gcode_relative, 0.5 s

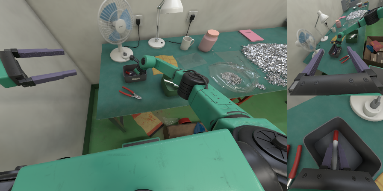R 640 -8 776, 40 44 -80, 74 -68 0, 15. L 406 198 1121, 51 -78 -37, -86 -45 -25, 80. Camera 119 -10 1335, 49 -8 -87, -17 -99 0

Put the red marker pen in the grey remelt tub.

T1 G91 G1 X0.1 Y0.1 Z-0.3 A0.0 B0.0 C0.0 S33.4
